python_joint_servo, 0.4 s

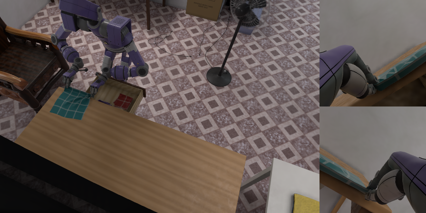R joints 40 48 -66 124 -61 -68 97, 458 -133 816, 76 1 -65, 65 0 76, 0, tips 17 40 125, 20 51 126, 6 45 63, -10 43 55. L joints 38 40 -65 122 -63 -68 91, 456 93 813, 76 -1 -65, -65 0 -76, 0, tips 8 -43 123, 21 -46 124, 6 -45 63, -10 -43 55. Torso joints 387. Base. Camera 1109 913 2184, -48 -19 -86, -39 92 1
right.servo_j([0.698, 0.843, -1.158, 2.162, -1.072, -1.181, 1.695])
right.gripper.move(0.000)
right.move_thumb(0.017, 0.040, 0.125)
right.move_index(0.020, 0.051, 0.126)
right.move_middle(0.006, 0.045, 0.063)
right.move_ring(-0.010, 0.043, 0.055)
left.servo_j([0.666, 0.697, -1.137, 2.129, -1.099, -1.187, 1.582])
left.gripper.move(0.000)
left.move_thumb(0.008, -0.043, 0.123)
left.move_index(0.021, -0.046, 0.124)
left.move_middle(0.006, -0.045, 0.063)
left.move_ring(-0.010, -0.043, 0.055)
torso.move(0.387)
base.move(0.000, 0.000, 0.000)

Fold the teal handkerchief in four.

right.servo_j([0.806, 0.873, -1.110, 2.335, -0.702, -1.253, 1.450])
right.move_thumb(0.017, 0.053, 0.121)
right.move_index(0.019, 0.040, 0.122)
right.move_ring(-0.010, 0.042, 0.056)
left.servo_j([0.741, 0.708, -1.066, 2.301, -0.756, -1.268, 1.331])
left.move_thumb(0.016, -0.052, 0.122)
left.move_index(0.020, -0.037, 0.120)
left.move_ring(-0.010, -0.042, 0.056)
